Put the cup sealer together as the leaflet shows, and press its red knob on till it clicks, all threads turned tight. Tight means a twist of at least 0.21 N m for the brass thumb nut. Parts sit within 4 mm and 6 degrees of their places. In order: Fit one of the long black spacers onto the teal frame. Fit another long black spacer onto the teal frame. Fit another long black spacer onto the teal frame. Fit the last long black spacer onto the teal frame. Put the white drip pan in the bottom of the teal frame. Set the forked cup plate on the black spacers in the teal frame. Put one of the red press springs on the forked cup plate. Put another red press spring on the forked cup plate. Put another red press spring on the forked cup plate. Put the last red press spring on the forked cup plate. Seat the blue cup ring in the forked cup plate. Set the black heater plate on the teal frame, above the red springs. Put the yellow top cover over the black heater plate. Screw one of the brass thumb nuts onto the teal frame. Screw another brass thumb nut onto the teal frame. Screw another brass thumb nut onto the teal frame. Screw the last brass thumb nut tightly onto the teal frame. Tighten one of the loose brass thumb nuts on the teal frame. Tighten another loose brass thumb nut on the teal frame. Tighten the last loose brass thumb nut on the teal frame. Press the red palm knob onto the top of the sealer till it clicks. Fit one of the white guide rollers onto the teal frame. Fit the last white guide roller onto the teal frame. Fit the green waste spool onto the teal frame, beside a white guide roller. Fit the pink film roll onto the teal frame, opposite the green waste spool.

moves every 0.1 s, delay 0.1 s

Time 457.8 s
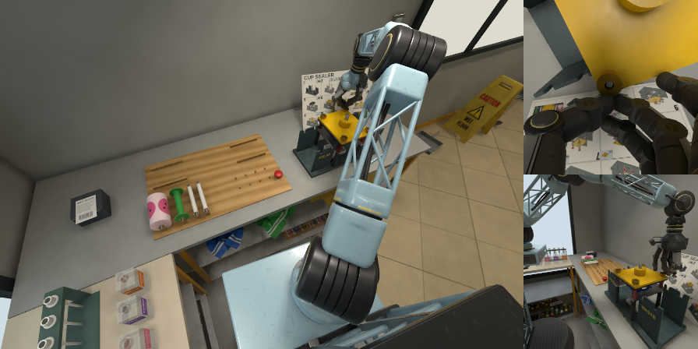C553 R600665486500600503400500503000t500493670i530561679m500511676r470495672e576560376 E481553

Rt500510493i500486500m500493498r500502501
Rt500505497i500490500m500496499r500505503
Rt500499500i500493500m500499501r500508504
Rt500494502i500497500m500502502r500509504
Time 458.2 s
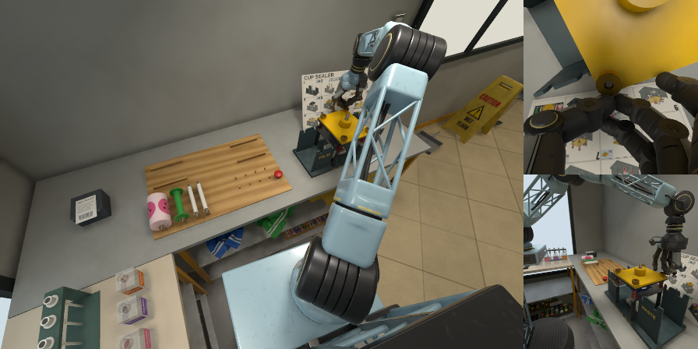C553 R600665486501600503400501503000t500493669i530561679m500512676r470499674e576559376 E481553

Rt500496501i500496500m500501501r500506502
Rt500507496i500490500m500494498r500497499
Rt500518490i500483499m500487494r500490495
Rt500518490
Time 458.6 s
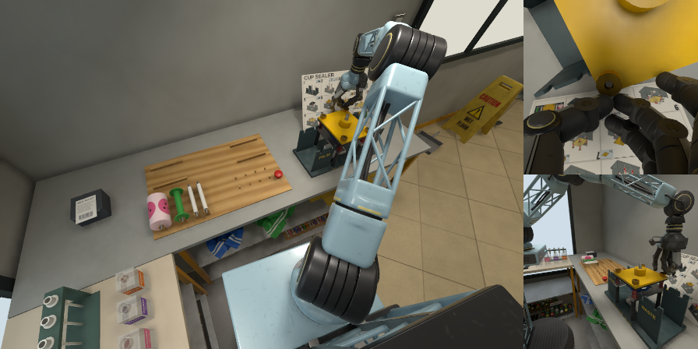C553 R600665486501600503400501503000t500494668i530561679m500511677r470500674e576559376 E481553

Rt500513493i500485500m500491496r500495498
Rt500506497i500488500m500493497r500502501
Rt500501500i500492500m500496499r500506503
Rt500495502i500495499m500499500r500508504
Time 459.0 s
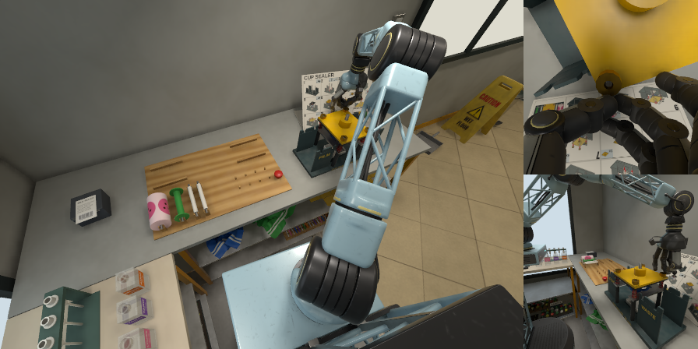C553 R600665486501600503400501503000t500495668i530560679m500512677r470497673e576559376 E481553

Rt500490504i500499499m500502501r500509504
Rt500499501i500493500m500497499r500502501
Rt500510494i500487499m500490495r500493496
Rt500514491i500484499m500488494r500490494
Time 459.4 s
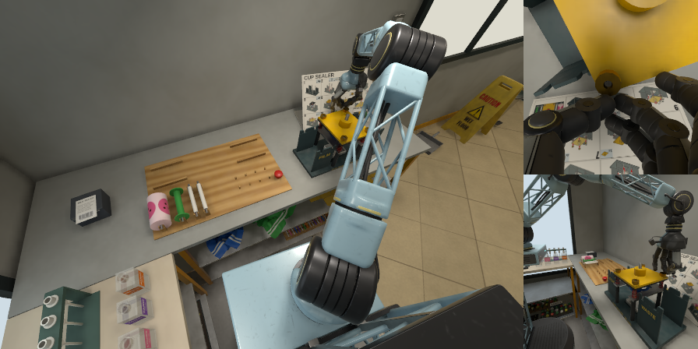C553 R600665486501600503400501503000t500494668i530560679m500512677r470502675e575559376 E481553

Rt500513492r500492496
Rt500506496i500487499m500492497r500499500
Rt500499500i500491500m500495499r500505503
Rt500495503i500495500m500498500r500508504
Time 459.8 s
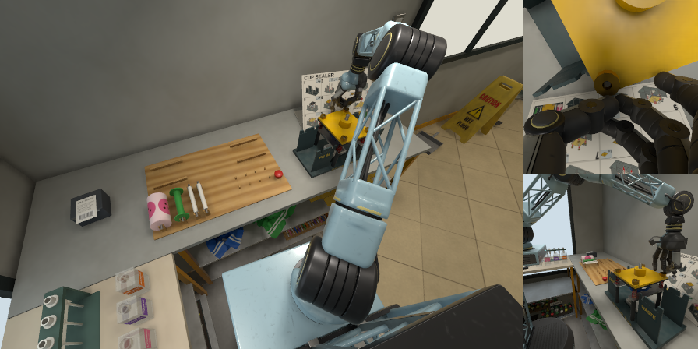C553 R600665486501600503400501503000t500497666i530559679m500513677r470496672e576559376 E481553

Rt500490505i500499500m500501501r500509504
Rt500485507i500503499m500503502r500509504
Rt500496502i500496499m500497499r500501500
Rt500508497i500488499m500488495r500492496
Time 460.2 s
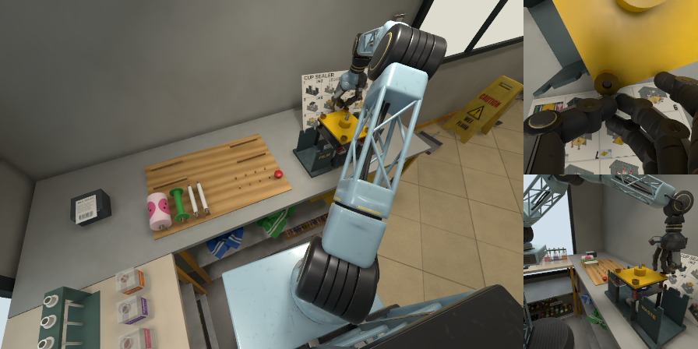C553 R600664486501600503400501503000t500492668i530560679m500515678r470506676e575559376 E481553

Rt500517491i500484499m500484493r500488494
Rt500516492m500488495r500491496
Rt500509496i500487500m500492497r500499500
Rt500502500i500491500m500495499r500505503
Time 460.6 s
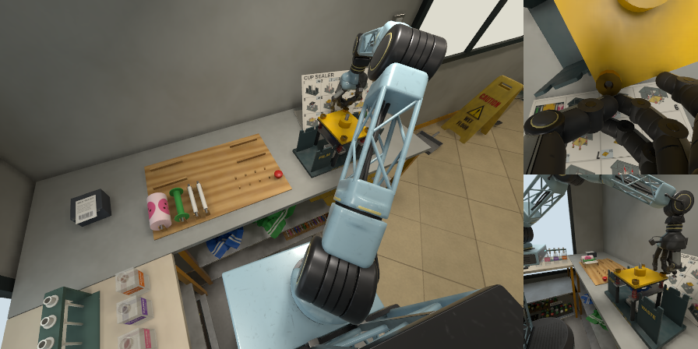C553 R600665486501600503400501503000t500497667i530561679m500512677r470495672e575559376 E481553

Rt500496502i500494500m500497500r500508504
Rt500491504i500498500m500500501r500509504
Rt500495502i500495499m500497499r500504501
Rt500506497i500489500m500491496r500495498
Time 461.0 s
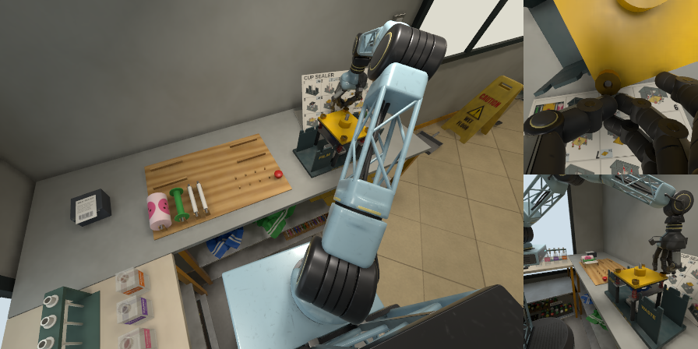C553 R600664486501600503400501503000t500495668i530560679m500513678r470504676e575559376 E481553

Rt500513492i500484499m500487494r500490495
hold
Rt500508495i500486499m500491496r500497498
Rt500501499i500491499m500493497r500503501
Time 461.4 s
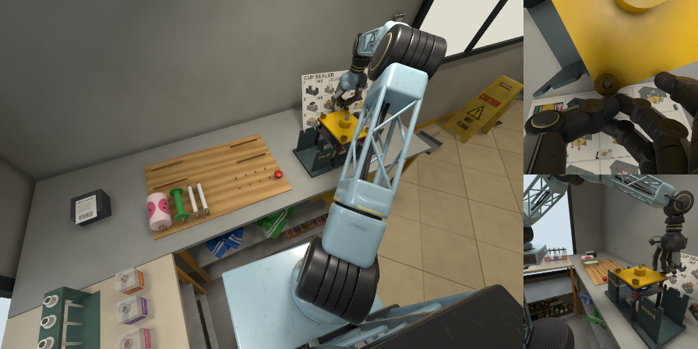C553 R600665486501600503400500503000t500498666i530559679m500512677r470495671e576559376 E481553

Rt500496502i500494500m500496499r500507504
Rt500491504i500498500m500499500r500509504
Rt500486506i500501499m500502501r500509504
Ri500502500m500503502r500507503
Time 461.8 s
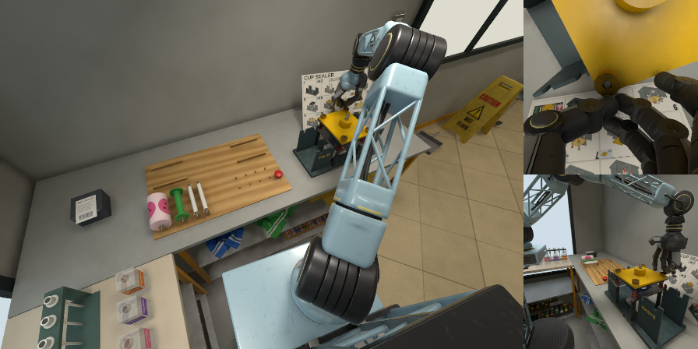C553 R600665486501600503400501503000t500495666i530559679m500514678r470504675e576559376 E481553

Rt500498502i500495500m500496499r500498500
Rt500513494i500487500m500488495r500490496
Rt500522489i500482499m500484493r500488494
Rt500518491i500483499
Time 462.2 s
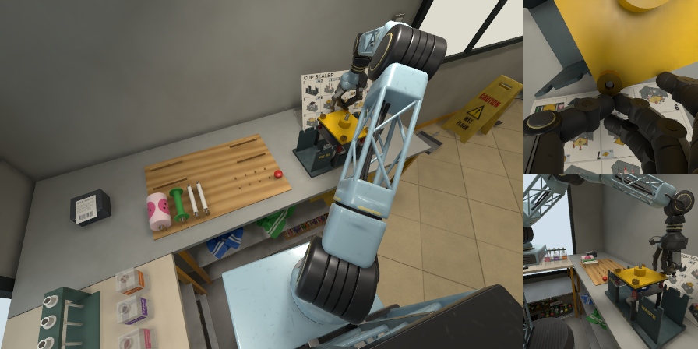C553 R600665486501600503400501503000t500495668i530561679m500511677r470498673e576559376 E481553

Rt500511494i500485499m500490496r500498499
Rt500505498i500489500m500493498r500503502
Rt500499500i500492499m500496498r500507503
Rt500494503i500496500m500499500r500508504
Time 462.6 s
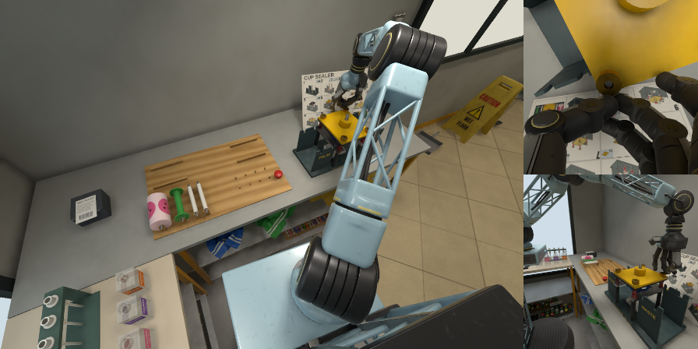C553 R600664486501600503400501503000t500496667i530561679m500512678r470498673e575559376 E481553

Rt500491504i500498499m500501500r500508503
Rt500501499i500492499m500495498r500499500
Rt500511493i500485499m500488495r500492496
Rt500513492i500484499m500487494r500490495
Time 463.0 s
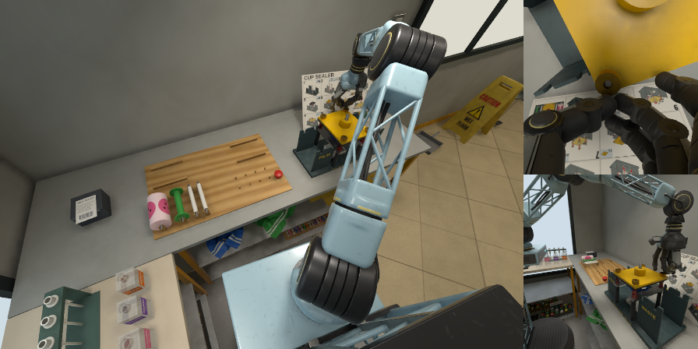C553 R600664486501600503400501503000t500495667i530560679m500512677r470501674e575559376 E481553

Rt500511494i500485500m500490496r500494497
Rt500504498i500489500m500493497r500501501
Rt500498501i500493500m500495499r500506503
Rt500495502m500497500r500507504
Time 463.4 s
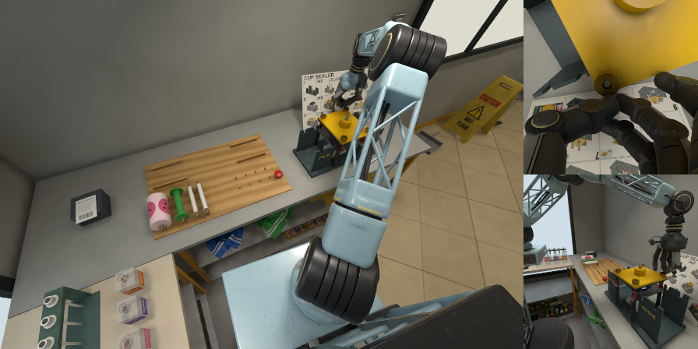C553 R600665486500600503400500503000t500497666i530559679m500513678r470497673e576559376 E481553

R503500491496495500500t500485505i500488500m500506501r500515504
R502501493496496501500t500469507i500479500m500520502r500525504
R502501495497497501500t500462508i500476499m500524502r500524502
R505501496498498500500t500463508i500476498m500520501r500522501
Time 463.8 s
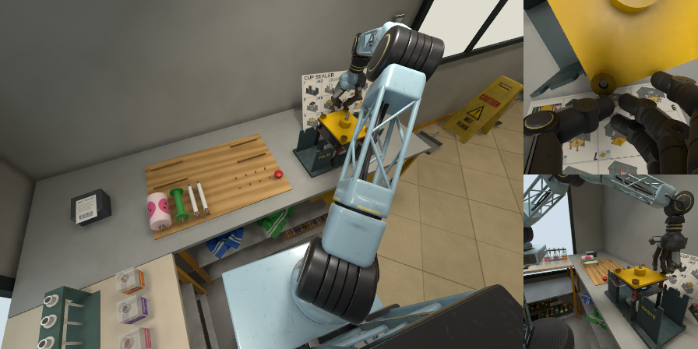C553 R599664486500600501400500504026t500479670i530549680m500529680r470520678e576560377 E481553

R504502500498499500500t500472505i500478497m500509499
R499500504499500500500t500492502i500487498m500502499
R496499503t500502501i500497500m500499499r500503500
R499498501t500506500i500504501
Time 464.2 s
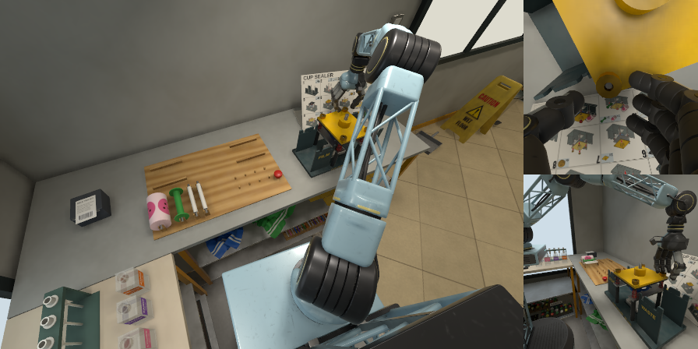C553 R599665486500600500400500504056t500457675i530528677m500537679r470533678e575562378 E481553

R500497500t500505500m500498499
R500497500
R500496499t500503500i500502500
R501495499m500499500
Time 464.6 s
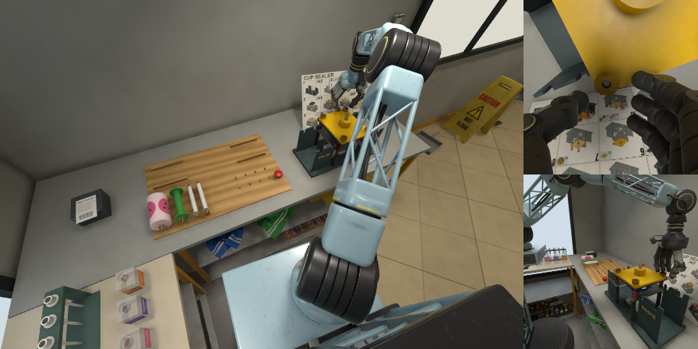C553 R599663486500600500400500503050t500462675i530533678m500535678r470533678e575561378 E481553

R501494500
R501492500m500499500
R500492500t500501501m500499500
R500493500m500499500
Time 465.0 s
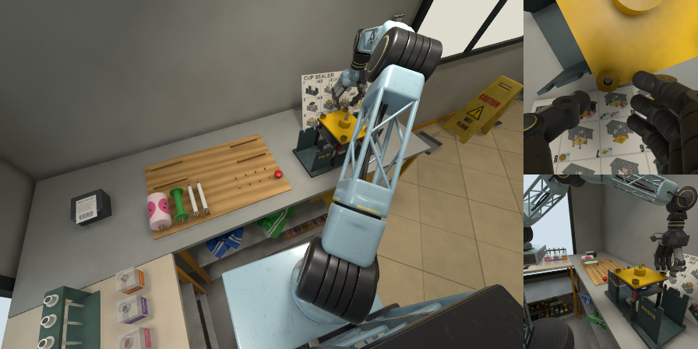C553 R600661486500600500400500503048t500463675i530533678m500534678r470533678e575561378 E481553

R500494500
R500496500t500501500
hold
hold
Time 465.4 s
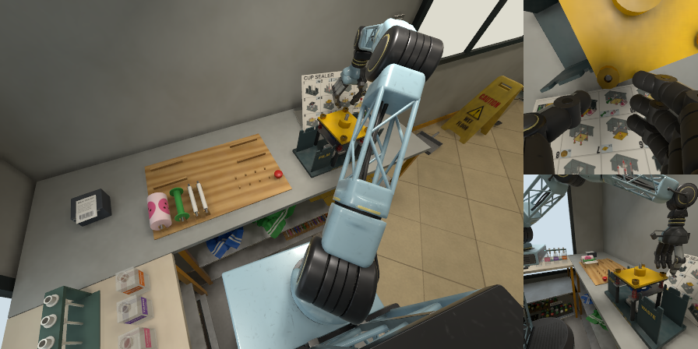C553 R600659486500600500400500503046t500464676i530533678m500534678r470533678e575560378 E481553

R501505495t500501500m500499500
R503510490t500505500i500496500m500496500r500496500
R503513491t500504499i500499500m500498500r500499500
R502513495t500514497i500493499m500493499r500493499
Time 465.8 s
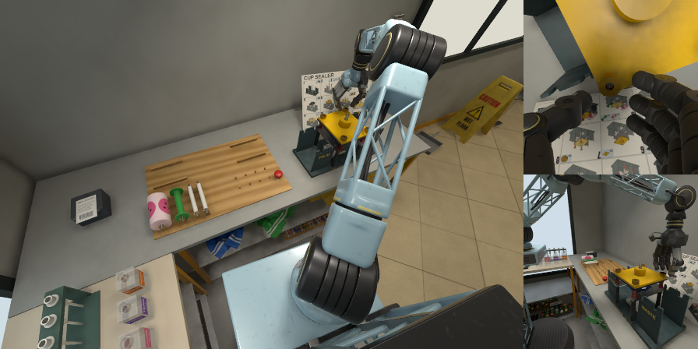C553 R601662484500600500400500503041t500467676i530531678m500531678r470531678e576559377 E481553

R500509499t500502500i500498500m500498500r500498500
Rt500506498i500497499m500496499r500496499
Rt500496501i500500501m500501500r500501500
Rt500501501i500498501m500497500r500498501
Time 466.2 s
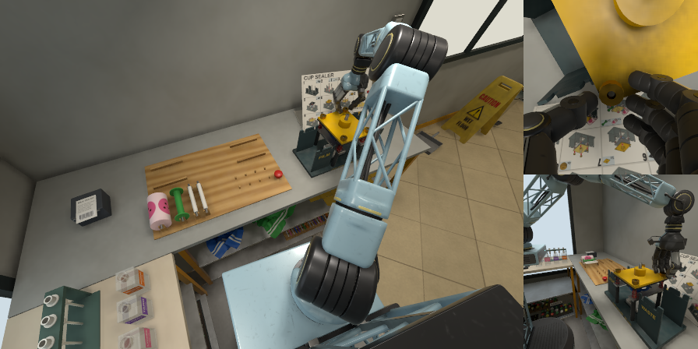C553 R601665483500600500400500503033t500472675i530528678m500528678r470528677e576559377 E481553

Rt500502502i500497501m500496501r500497501
Rt500503501i500495500
Rt500505500i500494500m500495500r500495500
Rt500505500i500495500m500494500r500495500
Rt500505500i500495500m500494500r500495500
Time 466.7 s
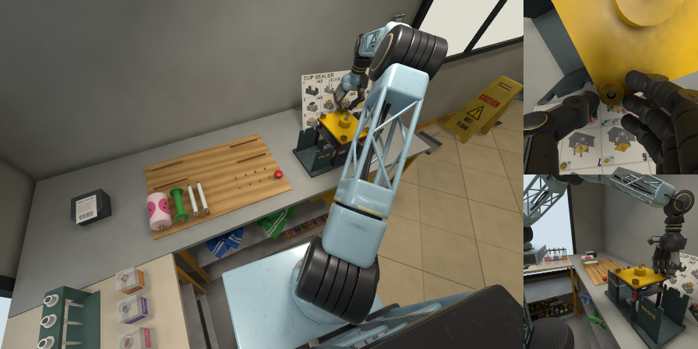C553 R601665483500600500400500503024t500475676i530523678m500523678r470524678e576559377 E481553

Rt500505500i500495500m500495500r500495500
Rt500499500i500495500m500500499r500495500
Rt500499499i500495500m500500499r500495500
Ri500495500r500495500
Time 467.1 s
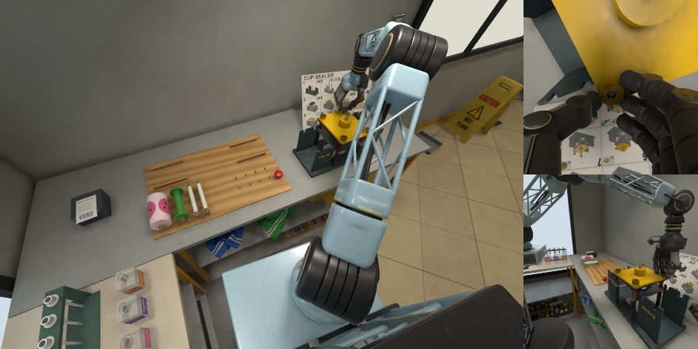C553 R601665483500600500400500503021t500477676i530517678m500521678r470518678e576559377 E481553

Ri500494500r500495500
Ri500494500r500495500
Ri500494500r500495500
Ri500494499r500495500
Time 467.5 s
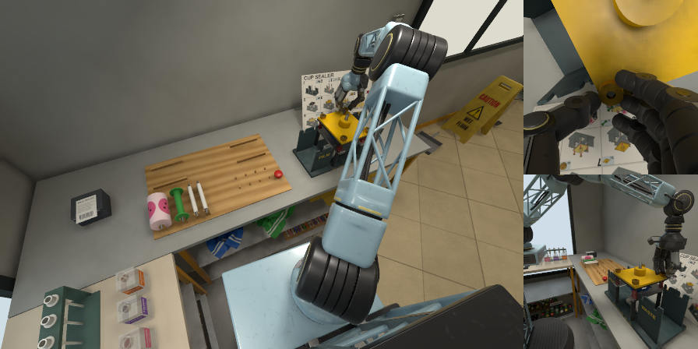C553 R601665483500600500400500503022t500476676i530512679m500521678r470512678e576559377 E481553

Rt500505499i500496498m500497499r500498499
Rt500516494i500491495m500491497r500493496
Rt500522491i500488494m500489496r500491495
hold
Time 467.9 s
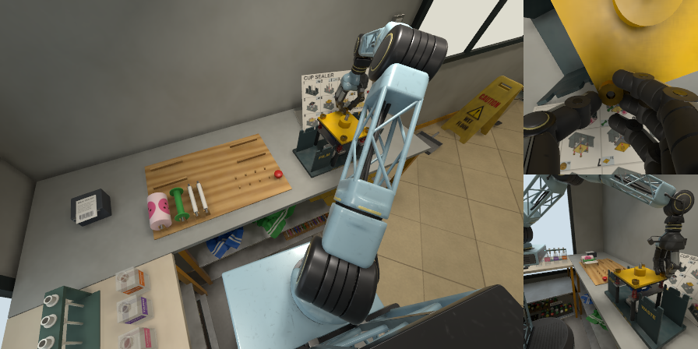C553 R601665483500600500400500504018t500479675i530510678m500520678r470506676e576559377 E481553

Rt500520491i500487495m500487496r500495498
Rt500523490i500485494m500485495r500496499
Rt500525488i500484493m500483494r500495498
Rt500526487i500483492
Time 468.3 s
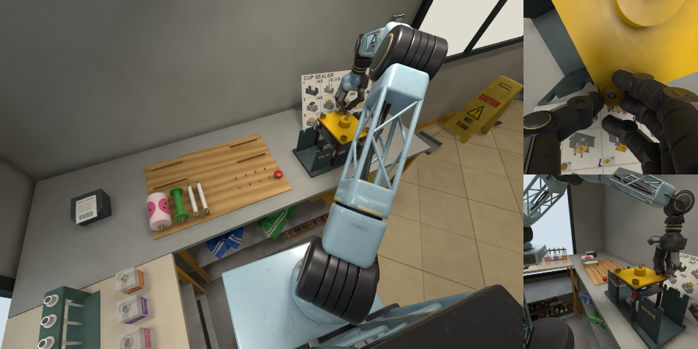C553 R601665483500600500400500504017t500480675i530510678m500520678r470499673e576559377 E481553

Rt500527487i500482492m500482493r500497498
R499499500500502500500r500498499
R499499501500506500500
R499499501500511500500
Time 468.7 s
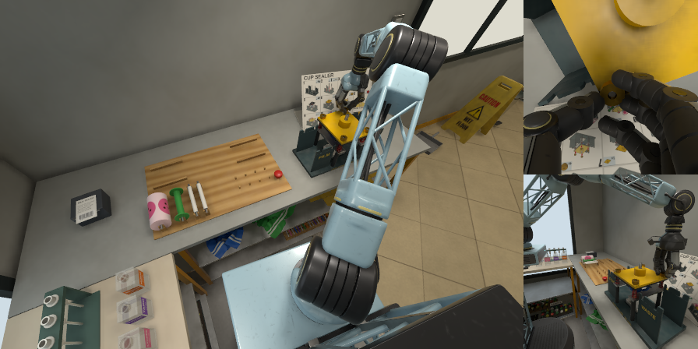C553 R601665483500600500400500506016t500481675i530509678m500520678r470495671e576560377 E481553

R500499500500514500500
R500499500500517500500
R500499500500518499500
R500499500500517499500t500526487i500486493m500480492
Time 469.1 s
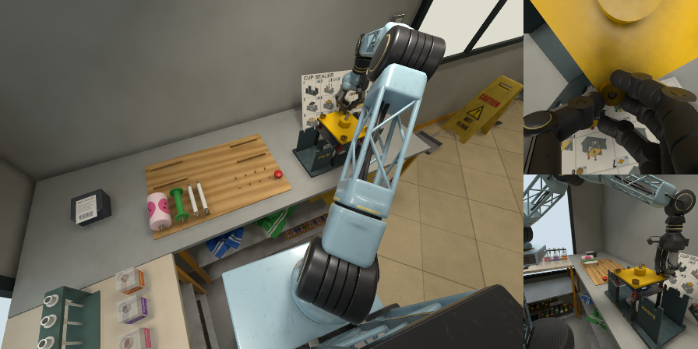C553 R601665483499600500403499525017t500481674i530507677m500521678r470495671e575560377 E481553

R500499501500515500500
R500499501500511500500
R499499501
R499500500500499500500
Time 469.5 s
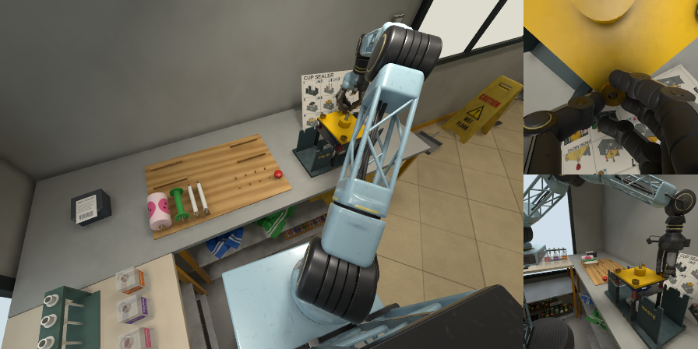C553 R602665483499600499408500540018t500481674i530506677m500522678r470495671e574559378 E481553

Ri500488495m500478492
hold
hold
hold
R500500500500500500500
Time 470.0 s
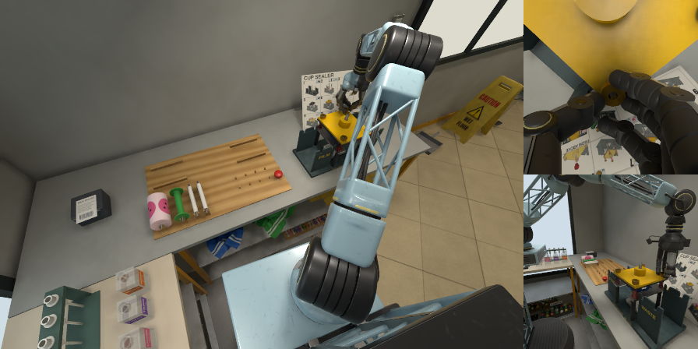C553 R602665483499600499407499537017t500481674i530506677m500522678r470495671e574560378 E481553

hold
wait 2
Rt500519491i500491495m500482494
R500500500500502499500t500507497i500497498m500494498
R499500500500503499500t500499500i500501500m500500501
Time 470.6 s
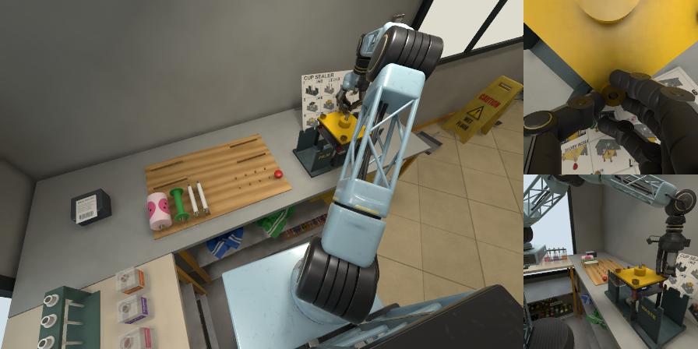C553 R602665483499600499407499536018t500481674i530507677m500522678r470495671e575560378 E481553

Rm500501500r500501500
Ri500501500r500502500
Rt500500499i500502500
R500500501t500498500i500504500m500502500r500504501
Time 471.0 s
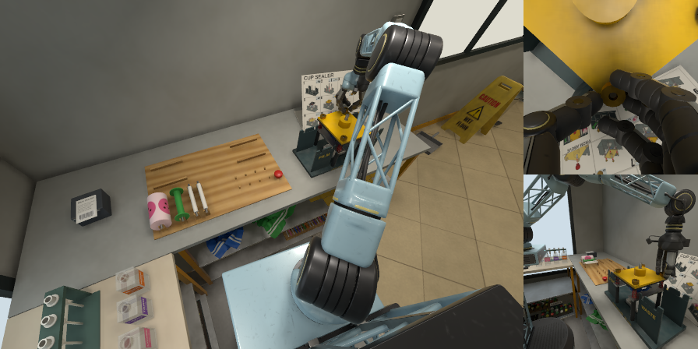C553 R602665483499600499408500538023t500478675i530508677m500524678r470496671e574559378 E481553

Rt500493500i500511500m500507500r500513503
Rt500487500i500521500m500512500r500523505
Rt500489501i500526500m500512500r500525505
Rt500494501i500520500m500504500r500519504
Rt500499501i500505501m500498500r500511502
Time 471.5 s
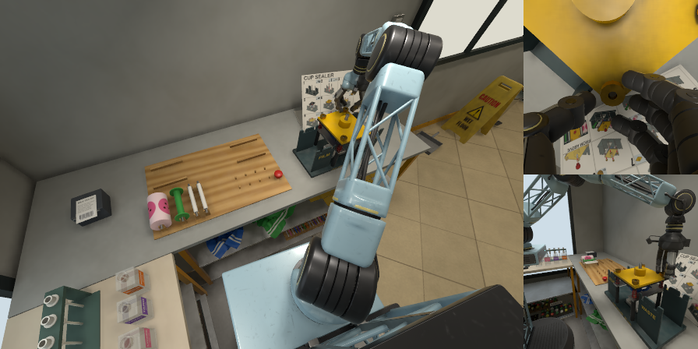C553 R602665483499600499408500538045t500467675i530529677m500536678r470520676e574559378 E481553

Rt500502500i500497501m500496500r500506501
R500500500t500503500m500496500
Rm500497500
Ri500498500m500497500
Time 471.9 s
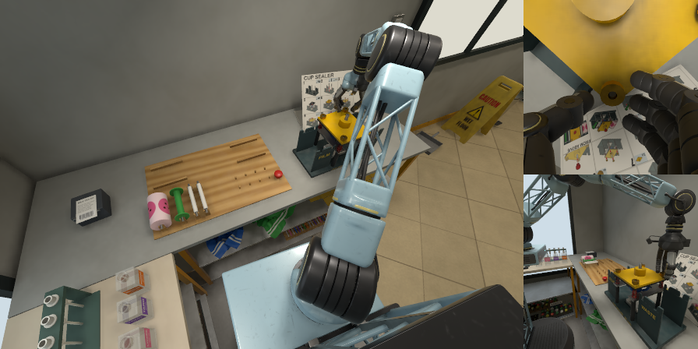C553 R602665483499600499408500538038t500469676i530529678m500531678r470528678e574560378 E481553

Rm500497500
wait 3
R500499500
R500494500
R500488500
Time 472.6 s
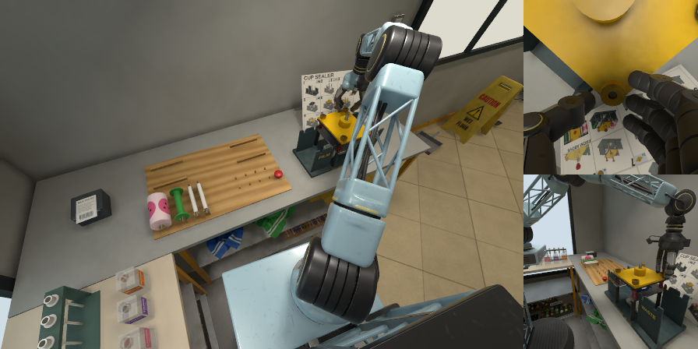C553 R602664483499600499408500538036t500469676i530528678m500529678r470528678e574559377 E481553

R500485500
R500488500
R500494500
hold
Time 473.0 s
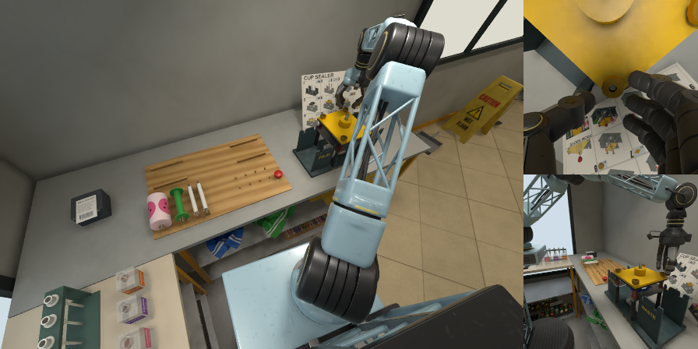C553 R602660483500600499408500538036t500469676i530528678m500529678r470528678e574558377 E481553

hold
R499493500
R499486500500502500500
R497481498500507500500
R494483496500514500500
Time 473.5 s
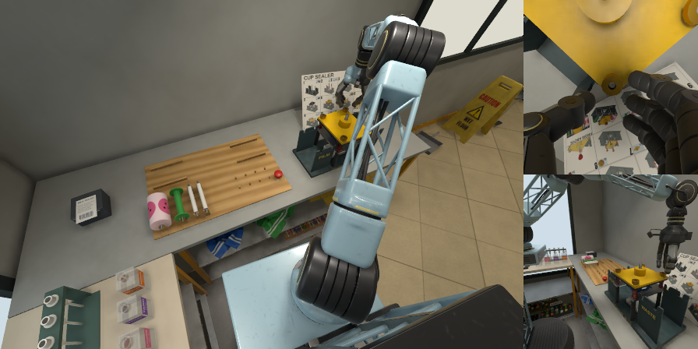C553 R602656483500600500408500540036t500469676i530528678m500529678r470528678e573556376 E481553

R489490494500524500500
R486498492500533500500
R484502490500539499500
R482503489499541499500
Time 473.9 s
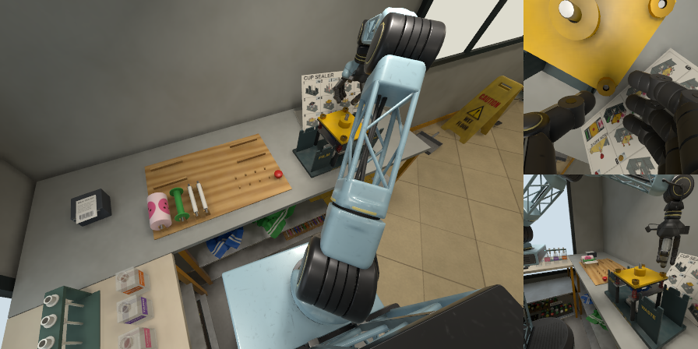C553 R597653480499600500430499571036t500469676i530528678m500529678r470528678e567550374 E481553

R482502489499542500500
R482503490500542500500
R482503489500542500500
R481502489500542499500
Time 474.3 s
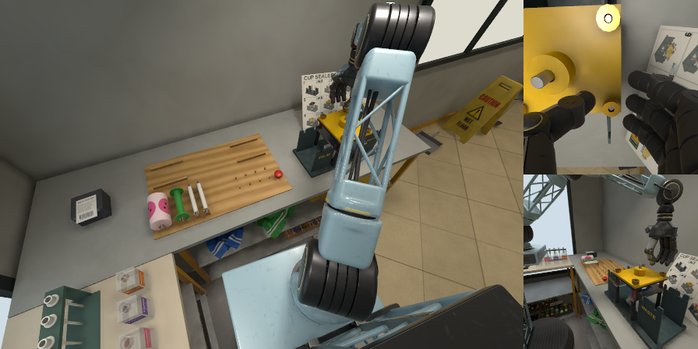C553 R590654476499600500482500598036t500469676i530528678m500529678r470528678e557545372 E481553

R482503489500542499500
R483503490500542499500
R483503489500542500500
R482502490500542500500
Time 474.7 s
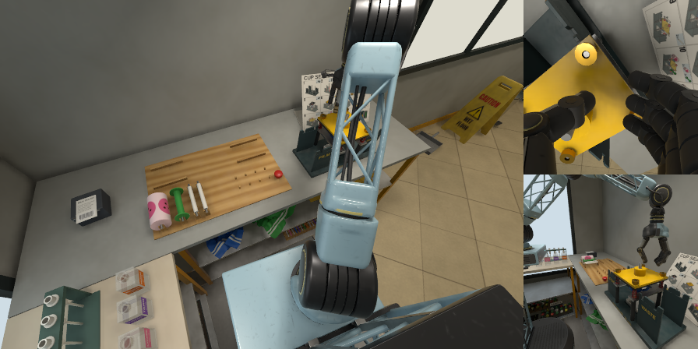C553 R583655472500600500541500591036t500469676i530528678m500529678r470528678e548541371 E481553

R482502489500542500500
R482502489500541500500
R484503491500538499500
R486502492499533499500
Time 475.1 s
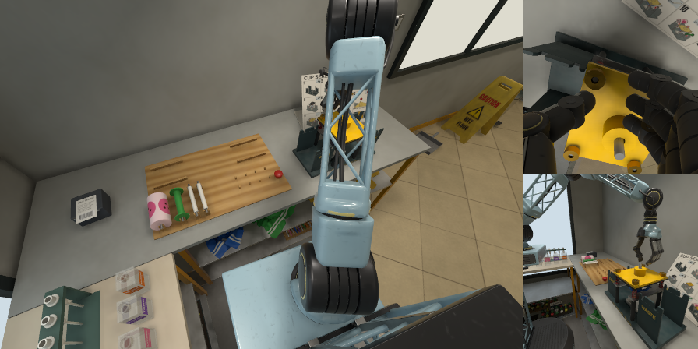C553 R575657467500600501585500552036t500469676i530528678m500529678r470528678e538539369 E481553

R489502494499526500500
R493501495500519500500
R496503497500511500500
R497504498
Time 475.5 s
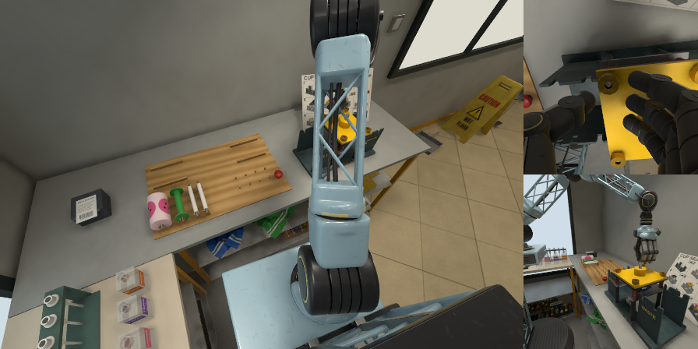C553 R571657465500600500598500520036t500469676i530528678m500529678r470528678e533538369 E481553

R499504500500501500500
hold
hold
hold
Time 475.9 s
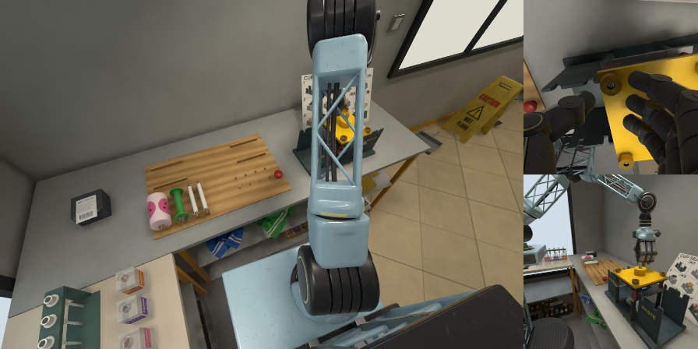C553 R571659465500600500598500518036t500469676i530528678m500529678r470528678e533538369 E481553

R500506501i500501500r500501500
R499513501
R499516501
R499513500
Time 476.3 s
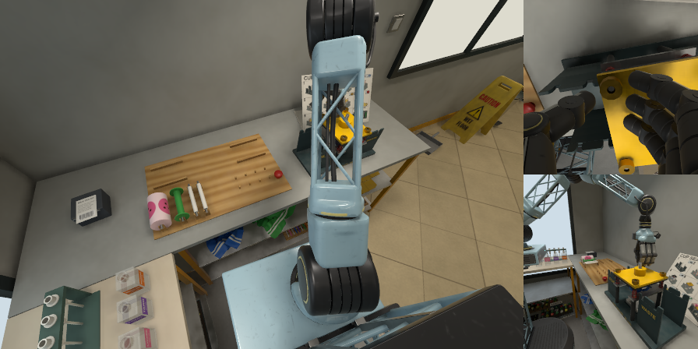C553 R571663465500600500598500518036t500469676i530529678m500529678r470529678e533540370 E481553

hold
R500502500
R500500500
Rt500503500i500497500m500497500r500497500
Rt500505500i500495500m500495500r500496500
Rr500496500
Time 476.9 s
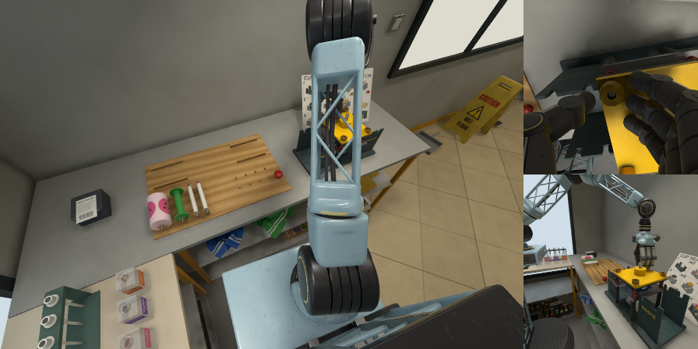C553 R571665465500600500598500518033t500471676i530528678m500527678r470528678e533541371 E481553

Rt500505500i500495500m500495500r500496500
Rt500504500i500495500m500495500r500496500
Rt500504500i500495500m500495500r500496500
Rt500504500i500495500m500501500r500496500
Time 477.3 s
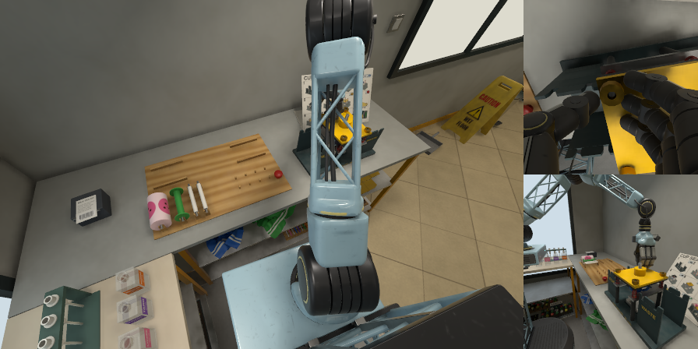C553 R571665465500600500598500518023t500476676i530522678m500522678r470523678e533541371 E481553

Rt500499500i500495500m500501500r500496500
Rt500499500i500495500r500496500
Ri500495500r500496500
Ri500495500r500496500
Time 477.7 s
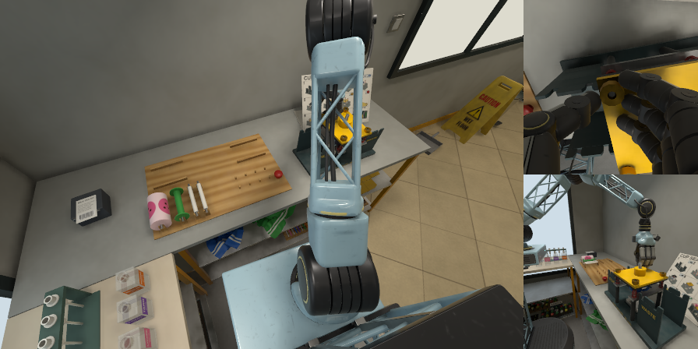C553 R571665465500600500598500518024t500476676i530516678m500523678r470518678e533541371 E481553

Ri500495500r500496500
Ri500495500r500496500
Ri500499500r500496500
Rr500496500
